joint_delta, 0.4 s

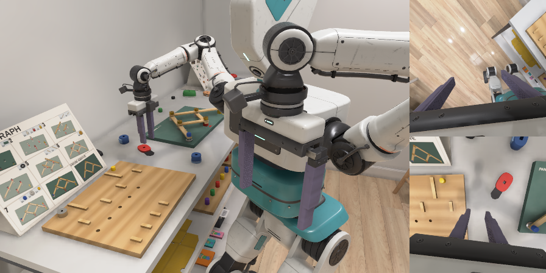R joints 44 124 -51 122 -71 77 69, 241 -503 898, -1 0 -100, -90 -44 1, 40. L joints -9 138 37 105 -39 94 -143, 349 268 1107, 0 0 -100, 0 -100 0, 128. Torso joints 271. Base. Camera 698 571 1442, -51 -74 -43, -82 57 -2

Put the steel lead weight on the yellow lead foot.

R375257750420405653640500 B500500500
